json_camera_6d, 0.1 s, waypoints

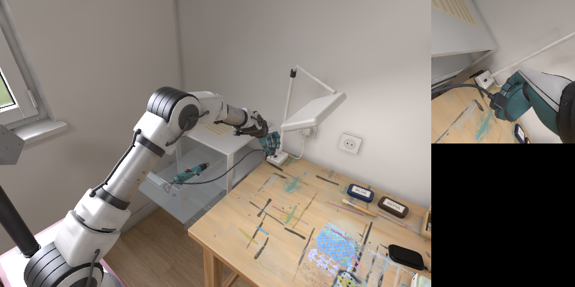R 239 24 1087, 37 81 46, 43 -59 69, 31, tips 15 23 124, 22 68 126, 4 70 125, -13 64 122. Camera 902, 0 -83 -56
{"arm": {"position": [0.239, 0.024, 1.087], "rotation": [-0.822, 0.060, 0.567, 0.431, -0.585, 0.687], "gripper": 0.031, "thumb": [0.015, 0.023, 0.124], "index": [0.022, 0.068, 0.126], "middle": [0.004, 0.070, 0.125], "ring": [-0.013, 0.064, 0.122]}}

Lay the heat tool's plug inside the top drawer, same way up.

{"arm": {"position": [0.244, -0.009, 1.087], "rotation": [-0.770, 0.023, 0.637, 0.517, -0.563, 0.645], "gripper": 0.017, "thumb": [0.017, 0.043, 0.119], "index": [0.021, 0.056, 0.122], "middle": [0.004, 0.064, 0.123], "ring": [-0.013, 0.064, 0.122]}}
